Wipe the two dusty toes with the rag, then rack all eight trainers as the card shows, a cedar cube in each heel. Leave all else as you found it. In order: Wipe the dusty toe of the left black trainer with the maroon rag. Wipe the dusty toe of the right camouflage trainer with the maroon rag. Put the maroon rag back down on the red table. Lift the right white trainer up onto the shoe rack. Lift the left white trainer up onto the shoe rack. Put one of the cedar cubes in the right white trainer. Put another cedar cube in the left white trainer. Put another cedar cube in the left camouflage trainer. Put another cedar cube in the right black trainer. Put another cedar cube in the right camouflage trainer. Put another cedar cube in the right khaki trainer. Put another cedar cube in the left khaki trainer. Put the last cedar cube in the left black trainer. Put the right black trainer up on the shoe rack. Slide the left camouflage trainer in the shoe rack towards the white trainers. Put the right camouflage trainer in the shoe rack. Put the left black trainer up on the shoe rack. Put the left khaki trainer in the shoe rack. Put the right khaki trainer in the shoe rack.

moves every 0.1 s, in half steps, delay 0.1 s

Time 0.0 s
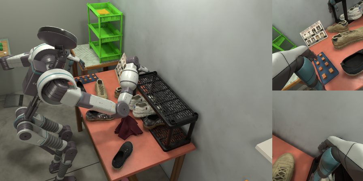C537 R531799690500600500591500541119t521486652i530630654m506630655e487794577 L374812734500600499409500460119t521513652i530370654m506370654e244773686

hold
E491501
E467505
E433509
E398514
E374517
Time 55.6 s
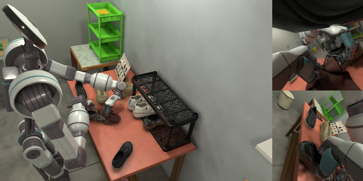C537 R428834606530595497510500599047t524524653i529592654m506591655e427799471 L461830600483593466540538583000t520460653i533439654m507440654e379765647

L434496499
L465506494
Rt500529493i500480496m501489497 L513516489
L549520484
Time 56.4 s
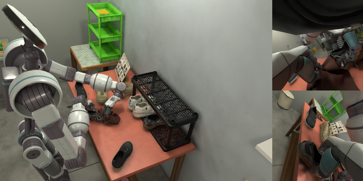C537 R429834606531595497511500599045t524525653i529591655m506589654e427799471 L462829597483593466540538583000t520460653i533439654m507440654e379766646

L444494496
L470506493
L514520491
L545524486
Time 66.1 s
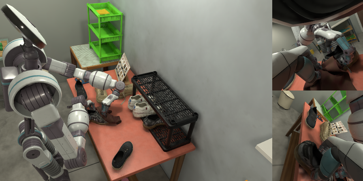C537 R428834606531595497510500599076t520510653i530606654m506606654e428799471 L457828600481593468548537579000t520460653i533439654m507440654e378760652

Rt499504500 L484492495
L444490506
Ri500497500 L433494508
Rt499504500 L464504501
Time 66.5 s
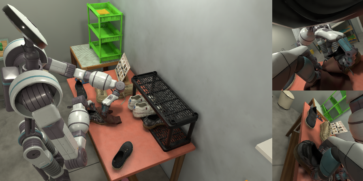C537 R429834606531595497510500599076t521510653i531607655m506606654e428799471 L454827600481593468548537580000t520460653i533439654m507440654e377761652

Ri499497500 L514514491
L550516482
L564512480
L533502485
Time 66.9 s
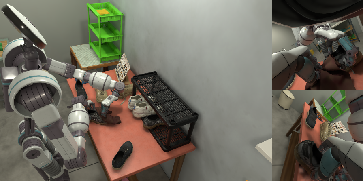C537 R428834606531595497510500599075t521510653i530606654m506606654e428799471 L457828598481593468548537580000t520460653i533439654m507440654e377761651

L485492497
L446490506
L434494509
Rt499503500i500497500 L466504500
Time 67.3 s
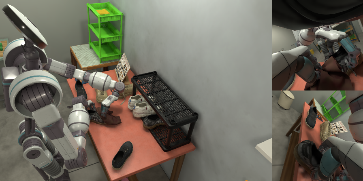C537 R429835606531595497510500599075t521511653i530606655m506606654e428799471 L453827597481593468548537580000t520460653i533439654m507440654e377762651

L516512492
Rt499503500 L552516483
L564512480
L535504486
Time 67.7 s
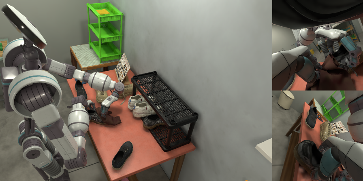C537 R429834606531595497510500599075t521511653i530606654m506606654e428799471 L456828596481593468548537579000t520460653i533439654m507440654e377762651

L488492496
L452492505
L441496507
L473506500
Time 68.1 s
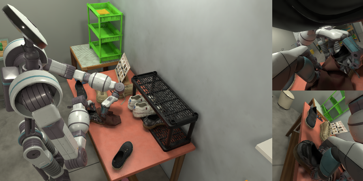C537 R429834606531595497510500599075t521511653i530605655m506606654e428799471 L453827595481593468548537580000t520460653i533439654m507440654e377763650

L516514492
L549518484
Rt500502500i500498501 L558516481
L534504487
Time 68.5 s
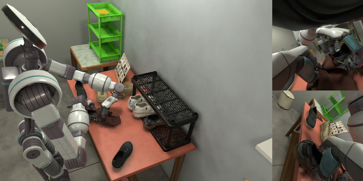C537 R428834606531595497510500599074t521511653i530605655m506606654e428799471 L456828593481593468548537580000t520460653i533439654m507440654e377764649

L490492497
Ri500498500 L458488504
L449494505
L476506500
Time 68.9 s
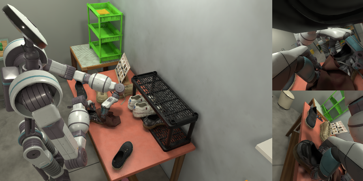C537 R429834606531595497510500599074t522511653i530605655m506606654e428799471 L454827593481593468548537580000t520460653i533439654m507440654e377764649

Rt499502499i500499499 L516518492
L542520486
Rt499501499 L553514484
Rt499501500 L527500490
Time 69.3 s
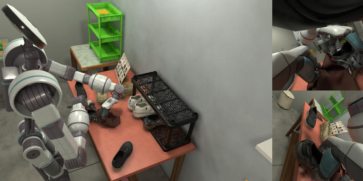C537 R429834606531595497510500599074t521511653i530605654m506606654e428799471 L457829591481593468548537579000t520460653i533439654m507440654e378765648

L490492497
L456490506
L446492506
L472502502
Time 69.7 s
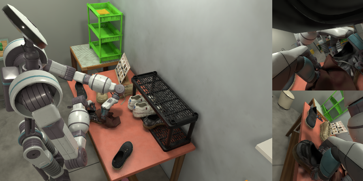C537 R429834606531595497510500599075t521510653i530605654m506606654e428799471 L454828590481593468548537580000t520460653i533439654m507440654e377765648

L513514492
Ri500500501 L542526486
Rt499501501 L552524483
L540514489
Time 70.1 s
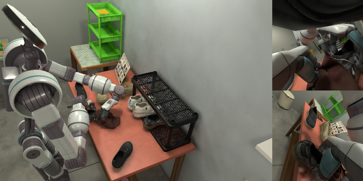C537 R429834606531595497510500599074t521511653i530605654m506606654e428799471 L455830589481593468548537579000t520460653i533439654m507440654e378766647

hold
Ri500500499
Rt501502500m500499500
Rt501509500i500496500m500497500
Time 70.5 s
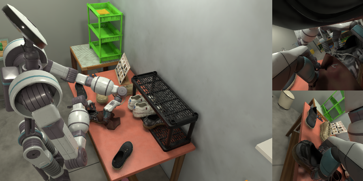C537 R429834606531595497510500599075t520511654i530605655m506606654e428799471 L460832588481593468548537579000t520460653i533439654m507440654e383767644

Rt502516499i500491500m500494500
L500488500
Rt501512499i500493500 L500468500
Rt501509499i500495499 L502442501
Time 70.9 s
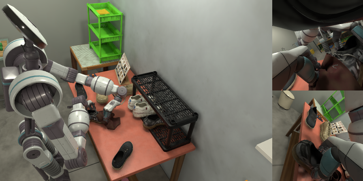C537 R429834606531595497510500599071t521513654i530604655m506606655e428799471 L460831588481593468548537580000t520460653i533439654m507440654e382767644

Rt500506500i500496500 L500420500
Rt500505500i500497500m500496500 L516412499500494500500
Rt500504500i500498500 L541416498501482498500
Rt500504500 L567434492503472500500e525480506
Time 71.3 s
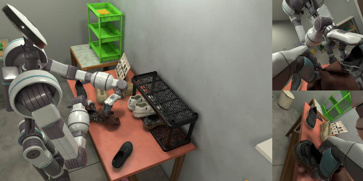C537 R429834606531595497510500600072t521512653i530604655m506605655e428799471 L462815588483593468546536581000t520460653i533439654m507440654e381763648

Rt500503500i500499500m500497499 L587452489504468498500
Rm500498499 L594470486504468498500
L591484490504470498500
Rt500502500 L575490492502476497500
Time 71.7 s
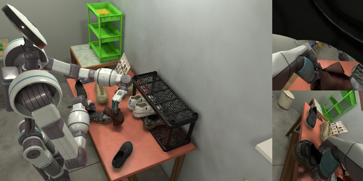C537 R429834606531595497510500599072t522512653i530604655m506605654e428799471 L480806586490594468527533590000t520460653i533439654m507440654e388760647

Ri500499500 L557494497502484497500
L532500496501492498500
Rm500498500 L516500499
hold
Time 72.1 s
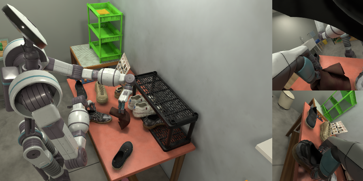C537 R429834606531595497510500599072t522511653i530604655m506605654e428799471 L490805585493595469519532593000t519460653i533439654m507439654e394760644

hold
hold
hold
hold
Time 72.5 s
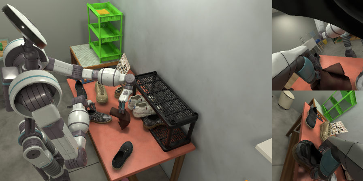C537 R429834606531595497510500599072t522511653i530604655m506605654e428799471 L490805585494595469519532593000t519460653i533439654m507439654e395759644

hold
hold
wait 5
L479496512497496500500
L456494527497494500500
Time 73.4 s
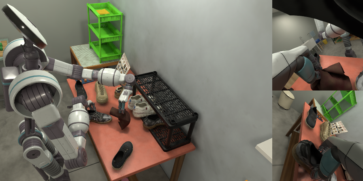C537 R429834606531595497510500599073t522511653i530604655m506605654e428799471 L490805585494595469519532593000t519460653i533439654m507439654e395760644

L431496544494492501500e418502545
L416498551492490501500
L409502555489486502500
L407506554489486502500
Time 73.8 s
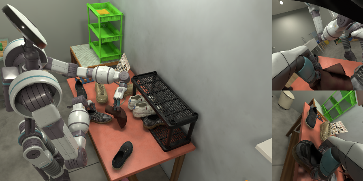C537 R429834606531595497510500599073t522511653i530604655m506605654e428799471 L481804591495594466515534593000t519460653i533439654m507439654e380760651

L406518548489486502500
L410534539490488500500
L428560517492492501500e416508506
L450576494494494501500e449516492
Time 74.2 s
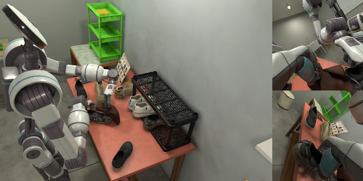C537 R429834606531595497510500599073t522511653i530604655m506605654e428799471 L460807601499591458504542591000t519460653i533440654m507439654e356761657

L470580481
L481568479
L487550483
L491534489
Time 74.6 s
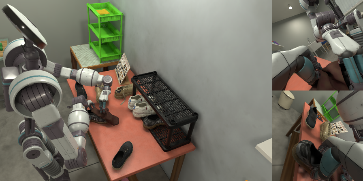C537 R429834606531595497510500599073t522511653i530604655m506605654e428799471 L452820599500590456501544590000t519460653i533440654m507439654e349765655

L496518495
L498508499
hold
hold
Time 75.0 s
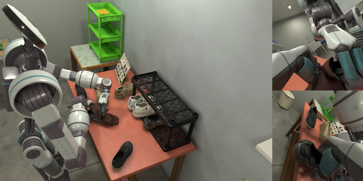C537 R429834606531595497510500599073t522511653i530604655m506605655e428799471 L451826598500590456502544590000t519460653i533440654m507439654e348767653

hold
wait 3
L498502499
L487500501
L480498500
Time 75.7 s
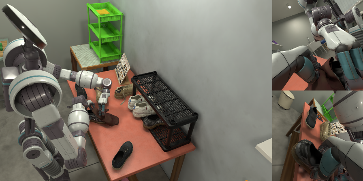C537 R428834606531595497510500599073t523511654i530604655m506605655e428799471 L450826597500590456502544590000t519460653i533440654m507439654e348767654

L492502497
L513508492
L527508490
L527506490
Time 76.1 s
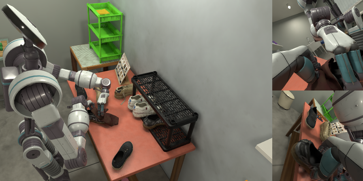C537 R428834606531595497510500599073t523511654i530604655m506605655e428799471 L449826597500590456502544590000t519460653i533440654m507439654e347767653

L507500493
L485496497
L469496502
L470498501
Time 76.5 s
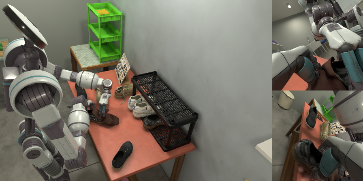C537 R429834606531595497510500599073t523511654i530604655m506605654e428799471 L451826596500590456502544590000t519460653i533440654m507439654e348767653

L492504497
L516508492
L528510488
L527508490
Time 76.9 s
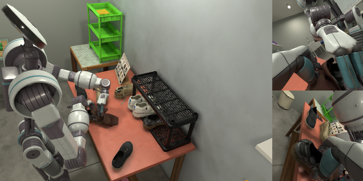C537 R428834606531595497510500599073t523511654i530604655m506605655e428799471 L449826595500590456502544590000t519460653i533440654m507439654e347767653

L507502493
L484496498
L470494501
L472498502
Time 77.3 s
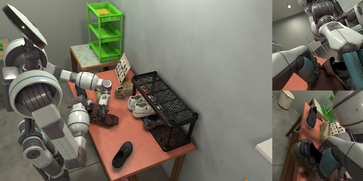C537 R429834606531595497510500599073t523511654i530604655m506605655e428799471 L452827593500590456502544590000t519460653i533440654m507439654e348768652

L492508497
L515512493
L530514489
L530512489
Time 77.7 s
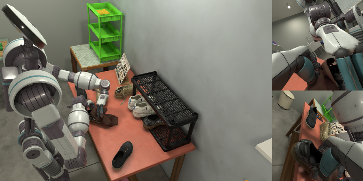C537 R428834606531595497510500599073t523511654i530604655m506605655e428799471 L449827593500590456502544590000t519459653i533439654m507439654e346768652

L520510492
hold
hold
hold
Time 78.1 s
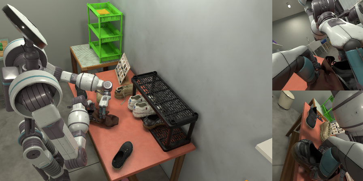C537 R429834606531595497510500599073t523511654i530604655m506605655e428799471 L453828591500590456502544590000t519460653i533439654m507439654e350770650

hold
hold
hold
hold
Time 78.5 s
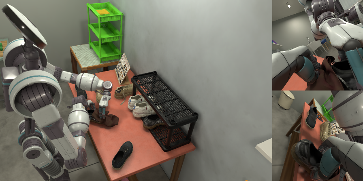C537 R429834606531595497510500600073t522511653i530604655m506605655e428799471 L453828591500590456502544590000t519460653i533439654m507439654e350770650

hold
L500476500
L503450500
L504420501
L511406498500496500500
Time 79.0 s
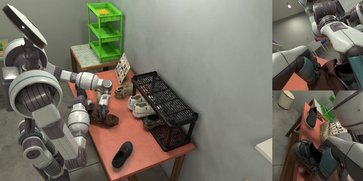C537 R429834606531595497510500600073t522511653i530604655m506605655e428799471 L453824592500590456502544590000t519460653i533440654m507439654e349768652

L544412494502490501500
L578434485503482502500e549490504
L604462476504478501500e569500490
L612482478506476499500
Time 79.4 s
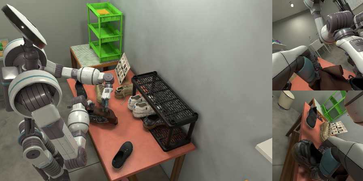C537 R429834606531595497510500599073t522511653i530604655m506605655e428799471 L461807590502591458495542591000t519460653i533440654m507439654e354765654

L610494478504476501500
L600496481504478501500
L579500486504484498500
L556504491504490498500
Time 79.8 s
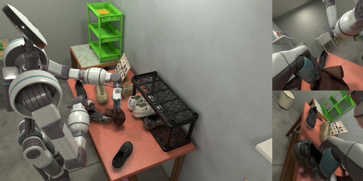C537 R429834606531595497510500599073t522511653i530604655m506605654e428799471 L480804586507592461482539590000t519460653i533440654m507439654e369766650

L530504497
hold
L500502500
hold
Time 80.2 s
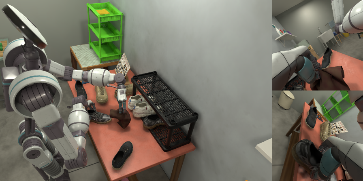C537 R429834606531595497510500599073t522511653i530604655m506605654e428799471 L490805585509593464477537590000t518460653i533440654m507439654e374767648

hold
hold
hold
hold
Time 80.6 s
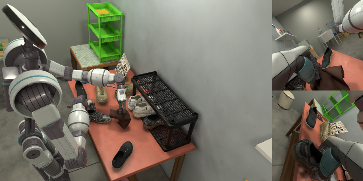C537 R429834606531595497510500599073t522511653i530604655m506605654e428799471 L490805585510593464477537590000t518460653i533440654m507439654e374767648

hold
hold
hold
hold
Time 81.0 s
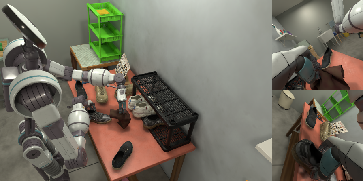C537 R429834606531595497510500599073t522511653i530604655m506605654e428799471 L490805585510593464477537590000t518460653i533440654m507439654e374767648

hold
Rt499501500i500501500m500499500
Rt499494500i500507500m500506500
Rt499488500i500513500m500513500
Rt500487500i500514500m500513500
Ri500509500m500509500
hold
